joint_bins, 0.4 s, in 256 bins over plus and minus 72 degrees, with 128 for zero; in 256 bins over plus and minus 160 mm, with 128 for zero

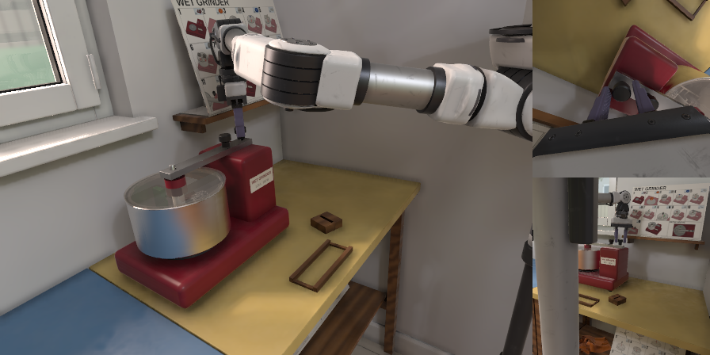R joints -24 101 83 81 80 98 99, 793 -173 271, 0 0 -100, -38 92 0, 39. Torso joints 644. Base. Camera 447 638 498, 31 -87 -38, -95 -30 -8

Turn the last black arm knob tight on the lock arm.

128 131 132 128 124 125 48 90 128 128 128 128
